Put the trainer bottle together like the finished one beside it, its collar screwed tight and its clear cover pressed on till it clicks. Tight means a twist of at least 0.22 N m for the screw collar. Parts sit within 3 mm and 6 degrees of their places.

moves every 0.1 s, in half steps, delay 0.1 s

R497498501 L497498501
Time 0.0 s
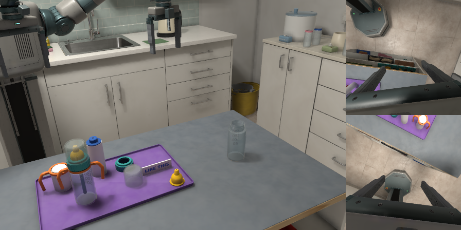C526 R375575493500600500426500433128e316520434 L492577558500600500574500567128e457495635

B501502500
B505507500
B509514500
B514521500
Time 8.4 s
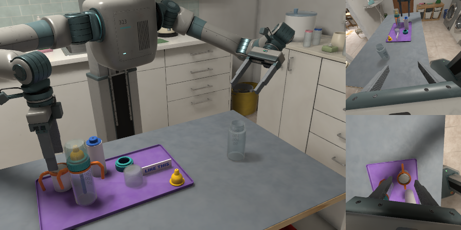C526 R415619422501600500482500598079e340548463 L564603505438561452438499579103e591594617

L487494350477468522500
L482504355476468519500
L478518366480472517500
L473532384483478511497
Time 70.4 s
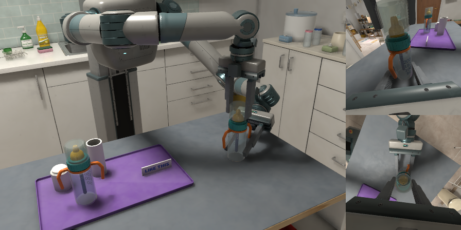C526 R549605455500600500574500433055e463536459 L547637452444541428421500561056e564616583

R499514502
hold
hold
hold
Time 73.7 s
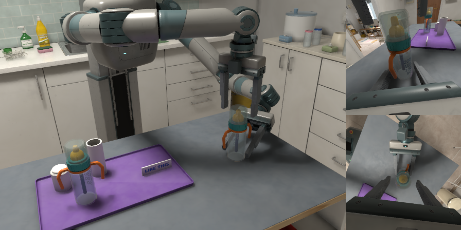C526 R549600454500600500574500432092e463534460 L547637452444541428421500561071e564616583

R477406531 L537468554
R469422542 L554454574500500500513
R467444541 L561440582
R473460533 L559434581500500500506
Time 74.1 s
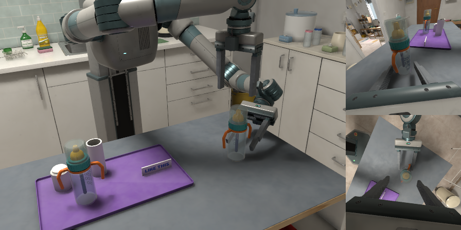C526 R546585458501600500574499432098e461525460 L553633459444541428421500561084e568616589

R483480520 L547442566
R491490509502500501503 L534456547
L518472525
L507486513
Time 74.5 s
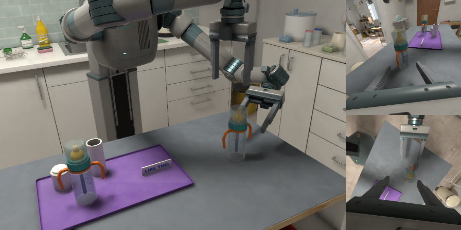C526 R543580463500600500574499432101e458522459 L561623470444541428421500561090e574613599

R497498501500500500500
R496498503
hold
hold
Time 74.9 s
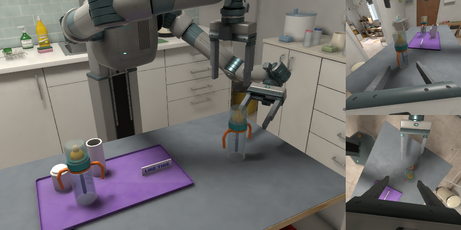C526 R543580462500600500574500432101e458522459 L563622472444541428421500561090e575613600

hold
hold
hold
hold
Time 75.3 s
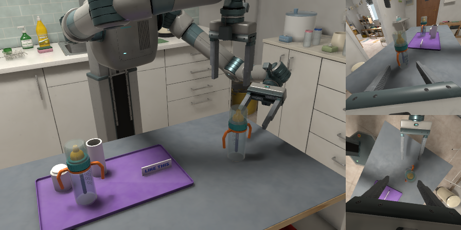C526 R543580463500600500574500432101e458522459 L563622472444541428421500561090e575613600

hold
hold
hold
hold
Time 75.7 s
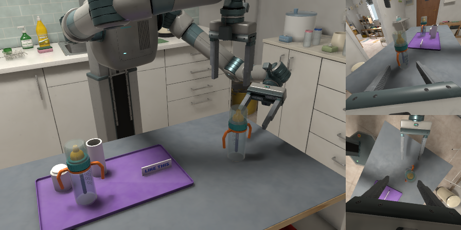C526 R543580463500600500574500432101e458522459 L563622472444541428421500561090e575613600

done
